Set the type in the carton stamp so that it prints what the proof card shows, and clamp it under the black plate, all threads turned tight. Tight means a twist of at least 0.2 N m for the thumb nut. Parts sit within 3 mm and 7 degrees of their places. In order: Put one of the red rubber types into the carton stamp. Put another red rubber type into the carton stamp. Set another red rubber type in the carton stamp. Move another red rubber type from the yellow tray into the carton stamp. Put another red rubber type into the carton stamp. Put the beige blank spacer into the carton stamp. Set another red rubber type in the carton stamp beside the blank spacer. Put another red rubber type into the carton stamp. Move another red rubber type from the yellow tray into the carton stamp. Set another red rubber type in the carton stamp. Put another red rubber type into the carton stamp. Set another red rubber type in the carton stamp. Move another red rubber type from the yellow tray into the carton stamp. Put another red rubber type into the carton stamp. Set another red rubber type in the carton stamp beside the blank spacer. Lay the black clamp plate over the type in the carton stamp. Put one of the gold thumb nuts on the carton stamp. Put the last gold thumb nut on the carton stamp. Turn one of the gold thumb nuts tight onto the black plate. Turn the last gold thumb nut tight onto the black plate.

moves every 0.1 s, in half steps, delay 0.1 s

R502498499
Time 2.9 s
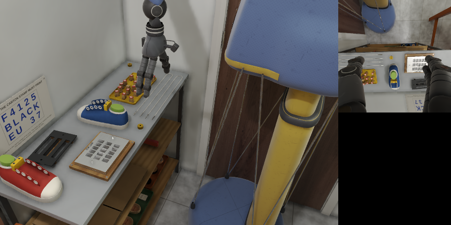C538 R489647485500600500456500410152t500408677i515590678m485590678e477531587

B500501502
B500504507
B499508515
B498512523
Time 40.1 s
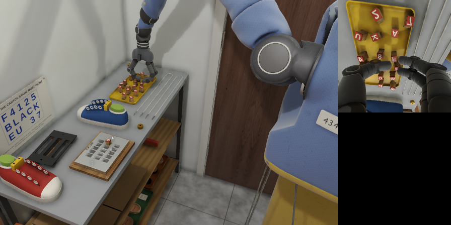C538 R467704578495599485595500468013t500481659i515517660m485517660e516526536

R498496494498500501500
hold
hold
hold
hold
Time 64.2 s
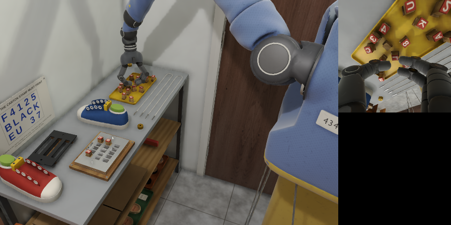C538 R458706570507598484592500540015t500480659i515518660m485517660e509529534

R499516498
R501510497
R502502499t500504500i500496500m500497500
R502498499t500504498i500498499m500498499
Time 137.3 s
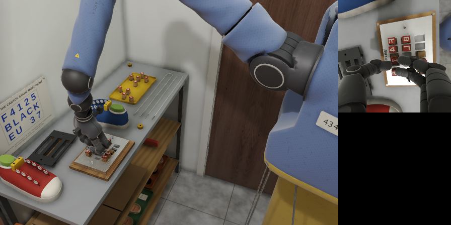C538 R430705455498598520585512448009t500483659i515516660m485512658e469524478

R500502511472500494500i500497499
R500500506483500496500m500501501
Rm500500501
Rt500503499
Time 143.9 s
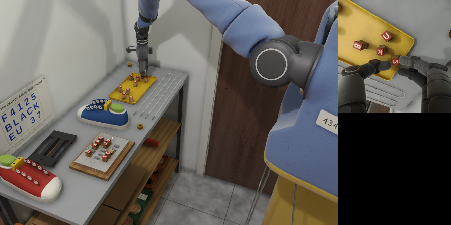C538 R467709605500600500493500600016t500480659i515519660m485518660e488543525

Rt500503500i500497500m500497500
Rt500502499i500498499m500498499
Rt500504497i500496498m500496498
Rt500506496i500495497m500495497
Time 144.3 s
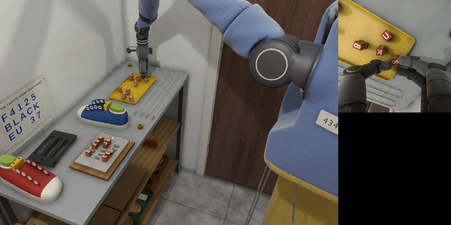C538 R467709605500600500493500600010t500483659i515516660m485515660e488543525

R501494497t500505497m500497498
R501480497i500494498
R501462497t500504499m500500501
R500440496i500495498
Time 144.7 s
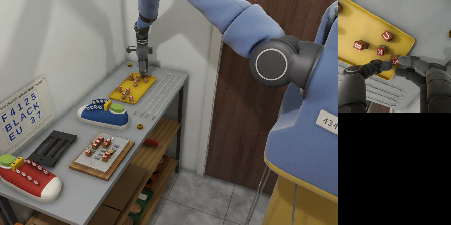C538 R467708605500600500493500600008t500484658i515517660m485511658e488542524

R500422489498504501500t500503499
R495412465498514501500t500502499i500496498m500501501
R488416436498524501500t500501499
R478418404496538501500i500497499m500502501e530416456
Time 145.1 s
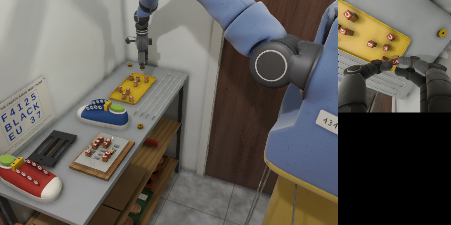C538 R466694602499600499498501600008t500484659i515517660m485511659e491530519

R471426380495546504500e538414453
R470448368495550504500t500500499e532428455
R472474365497552503500i500498499m500501500e524448463
R469492364497554503500
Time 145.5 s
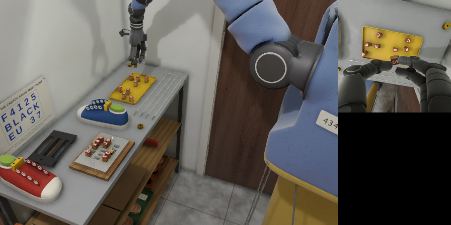C538 R462680583496600499524502597009t500483659i515517660m485513659e499510507

R468496367497554503500t500501500i500498499
R469496364496554506500t500502500
R471496363498552505500i500497499m500499500
R472494365500552504500
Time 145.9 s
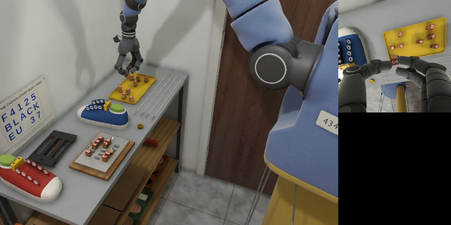C538 R453679550492600500564505576009t500483659i515516660m485513660e504500499

R471494363500552504500t500502499
R471496363500552504500
R470498368500552504500
R470498366500554506500i500498499m500501500
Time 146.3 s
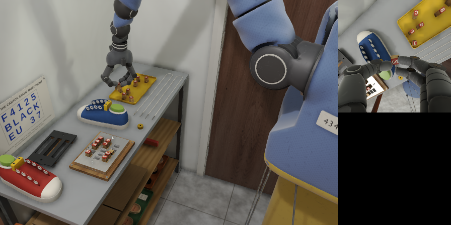C538 R446678522489599504588508547009t500483659i515516660m485513659e506495492

R471496363502554506500t500501499e466502457
R472496365501552504500e464512469
R472498365501552504500e472536528
R473498369501552504500e472566577
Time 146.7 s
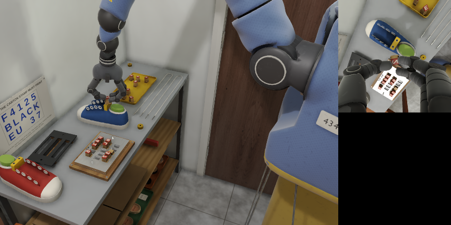C538 R439678493489599510599511509009t500483659i515516660m485513659e501494484

R471496376503550503500e450568549
R472502384503548503500e431558492
R476514393504542500500t500502499
R483534410503534501500
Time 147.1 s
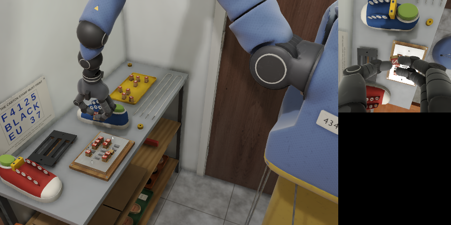C538 R433679467491598516595513473009t500483659i515516660m485513660e493504492

R486554435503524501500
R494568462500516500500
R498568477498510501500
R502550489
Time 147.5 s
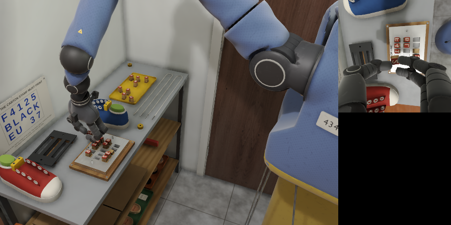C538 R429690452495598520588514455009t500483659i515516660m485513660e478517485

R503530497e474532493
R504510499501500502500e484516493
hold
hold
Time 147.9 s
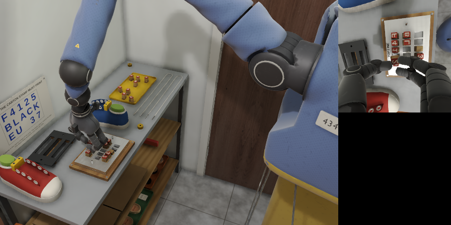C538 R429698451495598520587514453009t500483659i515516660m485513660e472523484

hold
R501498502
hold
hold
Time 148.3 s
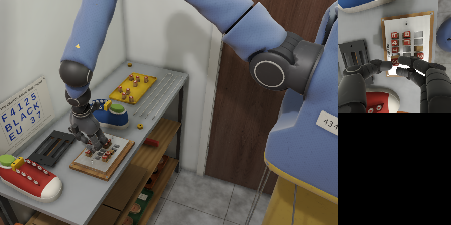C538 R429698451495598520587514453009t500483659i515516660m485513660e472523484

R503496503
hold
hold
hold
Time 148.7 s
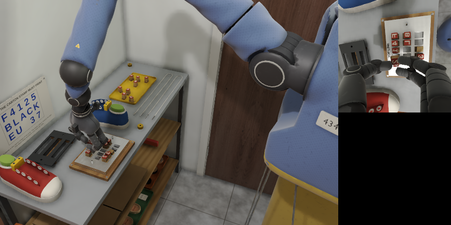C538 R429698451495598520587514453009t500483659i515516660m485513660e472523485

hold
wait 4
R502500499506508500500
R502504499513512499500
R502510499511510500500
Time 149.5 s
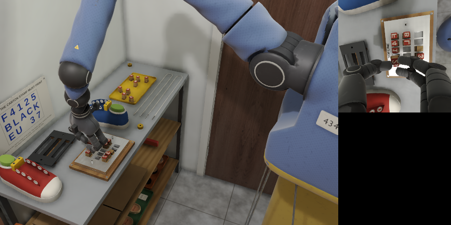C538 R429698451496597523586515451009t500483659i515516660m485513660e472524483

R502514499
R503516501
R503514503
R504510499
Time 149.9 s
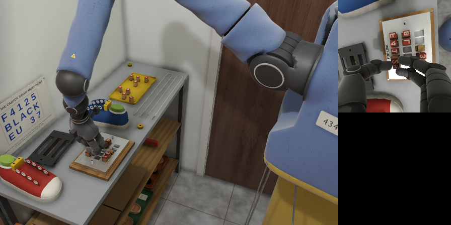C538 R428701451496596526584517449009t500483659i515516660m485513660e468527480

R504506494
R504504494
R504504499497500499500
R503502503488500496500
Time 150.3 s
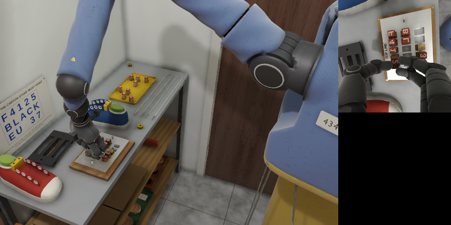C538 R429704450496596526584517449009t500483659i515516660m485513660e466529480

R501502508479500495500i500497499m500499500
R501502513474500493500
R500500511474498493500
R500498506481498496500i500497498
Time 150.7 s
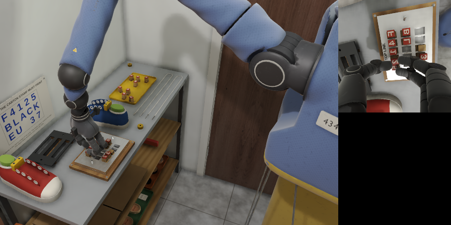C538 R429705452501599512585506447009t500483659i515516660m485513659e471530490

hold
hold
Rt500501500i500497499
hold
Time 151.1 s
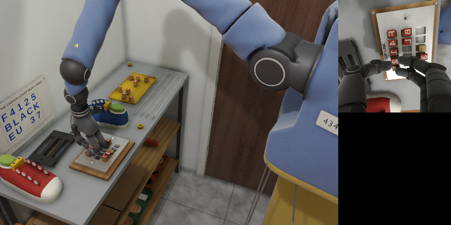C538 R428705452502600506585502448009t500483659i515516660m485513659e473530495

hold
Ri500498499m500501500
R505496502
hold
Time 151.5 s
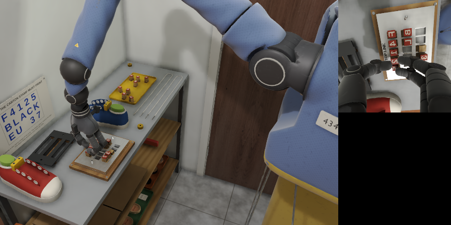C538 R428705452502600506585502448009t500483659i515516660m485513659e473530495

hold
R502496499
hold
Ri500499499
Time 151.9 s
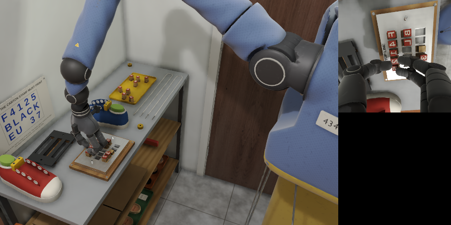C538 R429705452502600506585502448009t500483659i515516660m485513659e474530495

Rt500499500i500499500
Rt500498500i500502500m500502500
Rt500497500i500503500m500503500
Rm500504500
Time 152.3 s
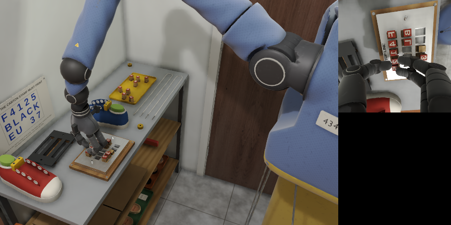C538 R429705452502600506585502448011t500481659i515516660m485514659e474530495

Ri500501500
R503488501
R503470503
R509448518500496500500t500501500e526460494
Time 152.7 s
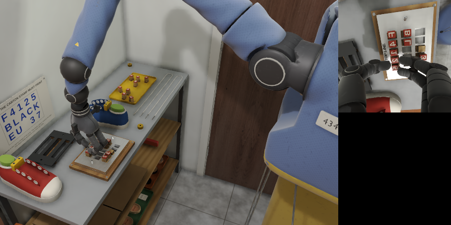C538 R429704452502600506585502448016t500480659i515518660m485518660e474529495

R517426543500488500500
R527422575500476500500
R537432606498466501500
R540456626498460501500e569444523
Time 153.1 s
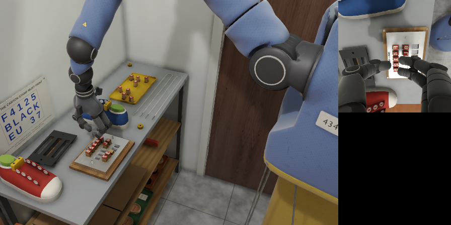C538 R432690464500600506591502459015t500481659i515518660m485518660e485515496

R541480634500458500500e555462520
R542494636499458498500e542478520
R544498635499458498500e535486523
R544496635500458500500e530488523
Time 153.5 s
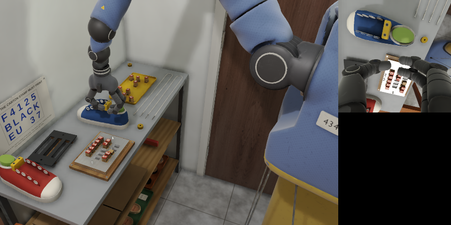C538 R441686492499600504599501488015t500481659i515518660m485518660e499505500

R545496635500458500500e526494522
R545498635498456501500e519502523
R543498634498456501500
R542498636500458500500
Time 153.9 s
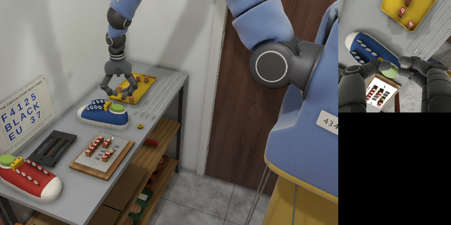C538 R451686521498600502598502521015t500481659i515518660m485518660e507502505

R543498634499458498500
R543498634499458498500
R544498635500456500500
R543498634502458499500
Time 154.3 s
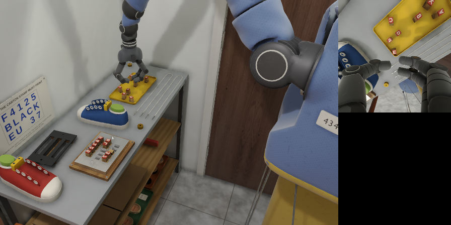C538 R459686549499600500587501550015t500481659i515518660m485518660e509503509

R542498632502458499500
R539502624500460500500
R538504616500464500500
R533518597502470499500
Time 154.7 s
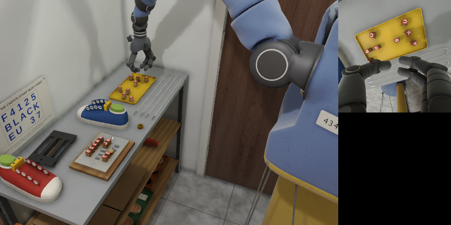C538 R468687577499600499567501574015t500481659i515518660m485518660e508509515

R525538576502476499500
R516558554502482499500
R511570534502488499500e473574542
R506562517503494501500
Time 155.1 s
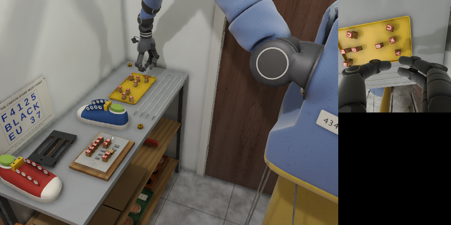C538 R473696592500600499554501584015t500481659i515518660m485518660e504520523

R504542505503498501500
R502520499
R501506497
hold
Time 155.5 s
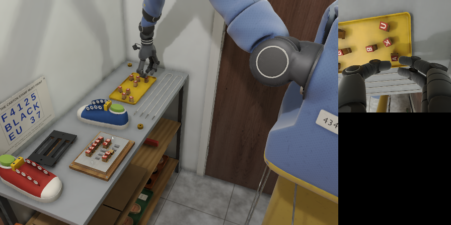C538 R474705594500600499553501585015t500481659i515518660m485518660e502528528

hold
hold
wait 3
R500496494
hold
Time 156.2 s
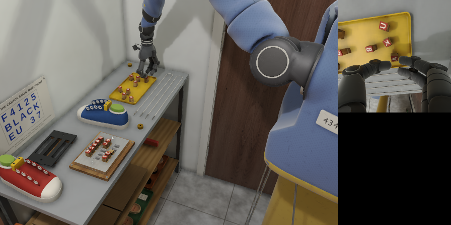C538 R474705594500600500553500585015t500481659i515518660m485518660e502529528

hold
R499498498
hold
hold
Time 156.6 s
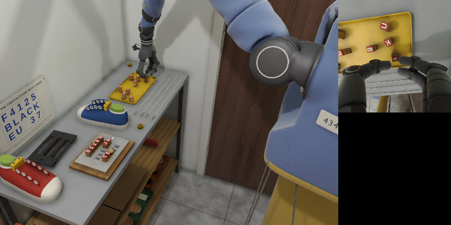C538 R473705594500600500553500585015t500481659i515518660m485518660e502528527

R501504497500498500500
R502512499
R502516499
R502514499
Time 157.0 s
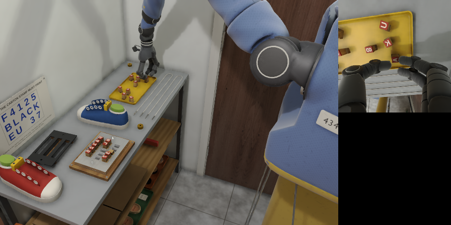C538 R473707594500600499552501585015t500481659i515518660m485518660e501530528

R501510497
R501504497t500503500i500497500m500498501
R501500497t500502499i500498499m500499500
Ri500498500m500499500
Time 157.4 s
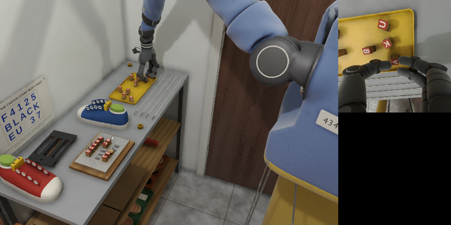C538 R473709594500600499552501585012t500482659i515517660m485517660e500532529

Rt500502498i500498499m500498499
Rt500503498
R501484497i500497499m500497499
R501466497t500503498
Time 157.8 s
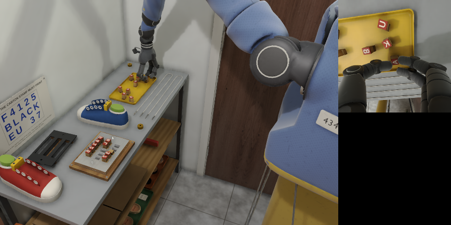C538 R473709594500600499552501585010t500483658i515517660m485515659e500532529

R502442495t500504498i500495498m500498499
R501424491500502500500m500498499
R495414470501508502500t500505498i500494497m500498499
R489414444499518503500e530436467
